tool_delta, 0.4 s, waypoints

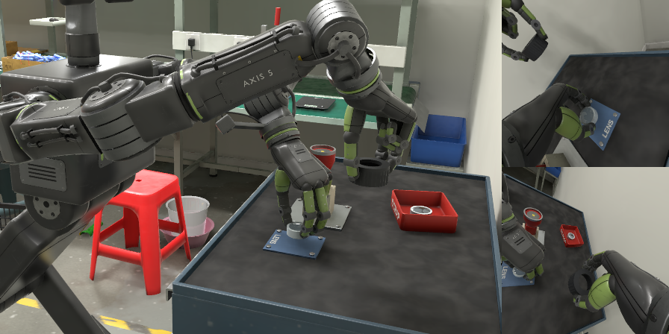R 178 277 802, 0 100 -2, 78 1 63, 49, tips 15 15 124, 24 78 126, 6 79 125, -10 43 56, -22 42 51. L 90 418 905, 3 100 -2, -63 3 78, 33, tips 15 -24 124, 24 -71 125, 6 -72 125, -10 -40 61, -21 -40 55. Base. Camera 458, 1 33 94, 100 -3 0

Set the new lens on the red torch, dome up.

R500500500500500500485t501518497i499491499m500491498r500499500l501500500 L476512423500500499485t501485496i499508498m500510497r500499497l500499498 B500500500
